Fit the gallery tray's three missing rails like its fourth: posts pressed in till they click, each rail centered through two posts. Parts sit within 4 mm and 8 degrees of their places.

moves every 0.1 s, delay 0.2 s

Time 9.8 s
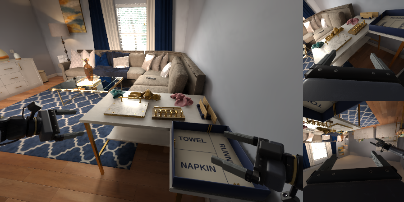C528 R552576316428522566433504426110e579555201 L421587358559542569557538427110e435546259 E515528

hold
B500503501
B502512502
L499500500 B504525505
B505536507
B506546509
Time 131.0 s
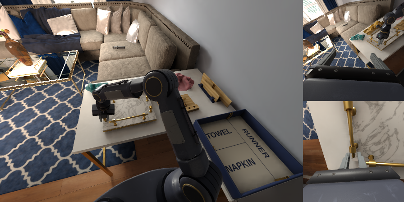C547 R430658352475597500594524524024e509566325 L364581293511542590588538471110e431539219 E481547

R509481503501505500500
R519481507501510500500
R533485513501515500500e524484494
R543491517501518501500
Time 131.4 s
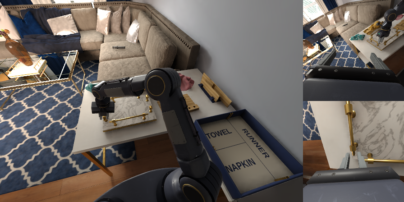C547 R431653353475597501595524522024e511563323 L364581293511542590588538471110e431539219 E481547

R547496519502519501500
R547499519502519500500
R547501519502520500500
R549501520502520500500
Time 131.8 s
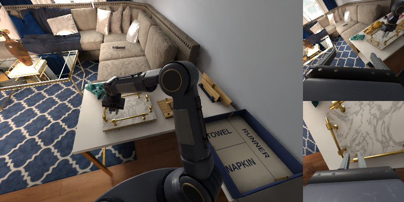C547 R447648359476597509597525498024e523556320 L364581293511542590588538471110e431539219 E481547

R549500519502520499500
R549500519502520499500
R548500519502520500500
R548500519502519499500
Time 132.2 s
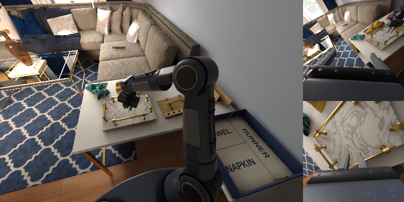C547 R467649368480596519592525471024e531551315 L364581293511542590588538471110e430539219 E481547

R549500519502519499500
R549501518502520499500
R548501518501520499500
R548501518501519499500
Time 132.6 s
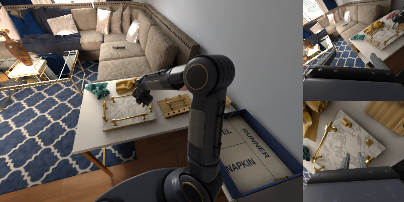C547 R488649376487596526580525446024e537548312 L364581293511542590588538471110e430539219 E481547

R549502518502519499500e509500501
R549504518502520498500e506502504
R548507518501520498500
R544513516501519498500
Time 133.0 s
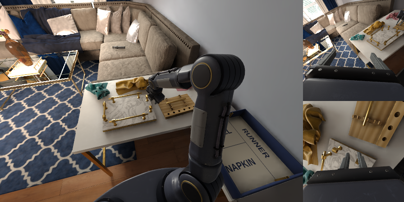C547 R508650384497595530562526426024e541547311 L364581293511542590588538471110e430539219 E481547

R538519514502518499500
R526522509501514499500
R515519504501509499500
R506513501501505499500
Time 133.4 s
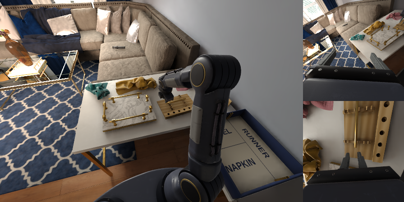C547 R527656391508595531539526412024e540550315 L364581293511542590588538471110e430539219 E481547

hold
hold
hold
hold
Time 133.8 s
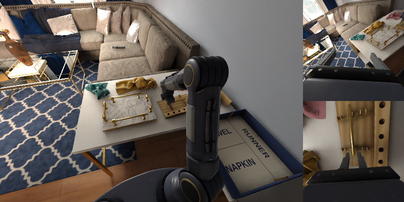C547 R531662392512594531531526409024e537552319 L364581293511542590588538471110e430539219 E481547

hold
hold
R500500499
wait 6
R500503500
R500508501
R500513503
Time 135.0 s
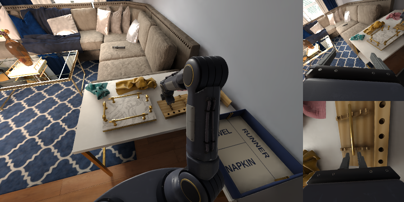C547 R530662392512594531531526409024e537552319 L364581293511542590588538471110e430539219 E481547

R499515504
R499511502
R500505501
hold
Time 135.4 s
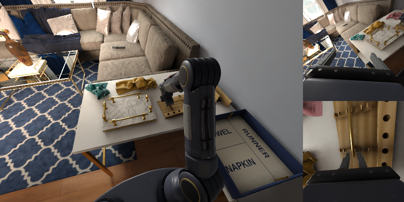C547 R530668394512594531531526409024e535555322 L364581293511542590588538471110e430539219 E481547

hold
R500499499500500500476
hold
hold
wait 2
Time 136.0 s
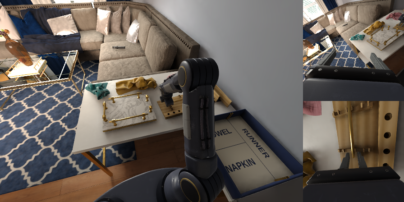C547 R530669394512594531531526409024e535556323 L364581293511542590588538471110e430539219 E481547

hold
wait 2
R501494499
R500489499
R499487495500497500500
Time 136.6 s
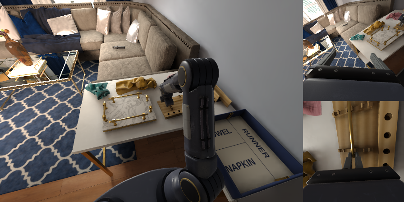C547 R530669394512594531531526409009e535556323 L364581293511542590588538471110e430539219 E481547

R497487491499493500500
R496487483498489499500
R494487477498485498500
R491487474498482498500
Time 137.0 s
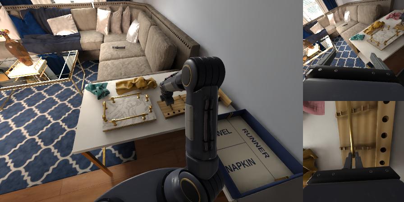C547 R529664392510595531535526410009e537553320 L364581293511542590588538471110e430539219 E481547

R491487472498481499500
R491487470498481498500
R491487470498481498500
R491488471498481498500
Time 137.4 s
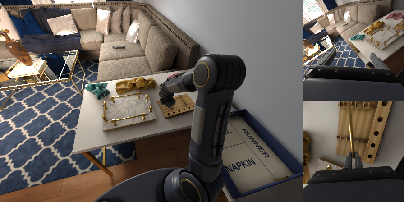C547 R526659382504595530557522421009e543548312 L364581293511542590588538471110e430539219 E481547

R492488471498481498500
R492487470498481497500
R491487470498480497500
R491488470499481498500
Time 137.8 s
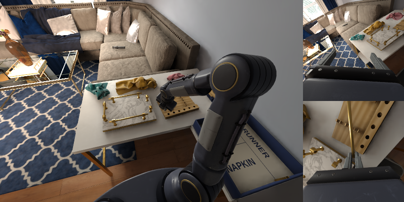C547 R522654369499596528578518440009e550544303 L364581293511542590588538471110e430539219 E481547

R491489470499481498500
R491491469499480497500
R491493469499480497500
R491496468500481497500
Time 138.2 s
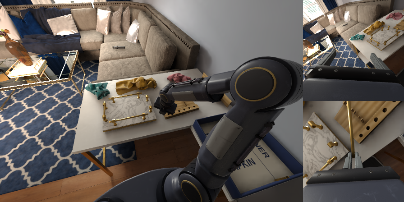C547 R517649356495597525593514465009e557541294 L364581294511542590588538471110e430539219 E481547

R491500469500481497500
R492507472500481497500
R493514475500481498500
R495520481500482498500
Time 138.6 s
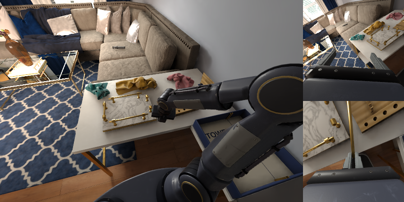C547 R513647343493597523599509493009e561540288 L364581294511542590588538471110e430539219 E481547

R497521488500485498500
R499518495500490499500
R500513498501494499500
R500506499501497500500
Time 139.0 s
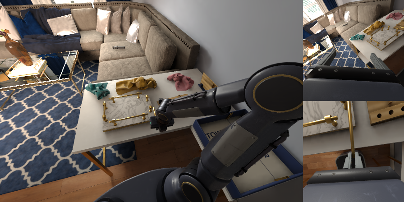C547 R511655335490597520598506519009e559540291 L364581294511542590588538471110e430539219 E481547

hold
hold
hold
hold
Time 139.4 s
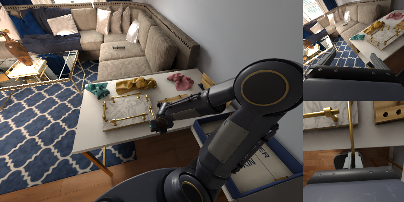C547 R511659334490597520597505525009e556541293 L364581294511542590588538471110e430539219 E481547

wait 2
R501499501
R500499503
R500499505
R499499505
R499499505
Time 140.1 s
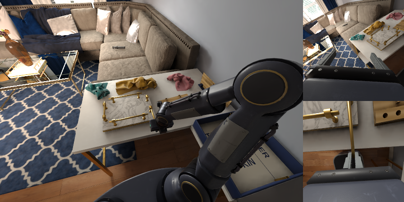C547 R510659335490597520597505525009e556541294 L364581294511542590588538471110e430539219 E481547

R499499505
R499499505
R499499505
R500499504
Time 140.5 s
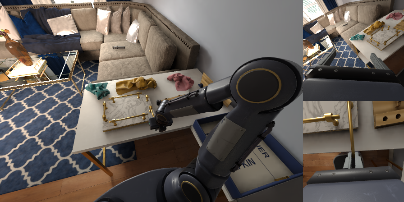C547 R510658338490597520597505525009e555541295 L364581294511542590588538471110e430539219 E481547

hold
hold
hold
R499499504
R498499511
